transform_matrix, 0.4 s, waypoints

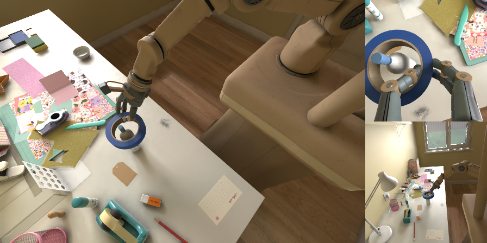R 342 451 127, 16 57 -81, 96 -27 0, 10, tips 0 -12 122, 10 13 123, -10 12 123. Camera 44 501 543, 33 -35 -88, -72 -70 1
matrix: 0.214 0.963 0.162 0.342 0.777 -0.268 0.570 0.451 0.592 0.004 -0.806 0.127; gripper: 0.010; thumb: 0.000 -0.012 0.122; index: 0.010 0.013 0.123; middle: -0.010 0.012 0.123

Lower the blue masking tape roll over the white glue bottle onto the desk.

matrix: 0.207 0.967 0.151 0.342 0.779 -0.256 0.572 0.451 0.592 -0.001 -0.806 0.064; gripper: 0.000; thumb: 0.000 0.012 0.109; index: 0.010 -0.007 0.114; middle: -0.010 -0.007 0.114
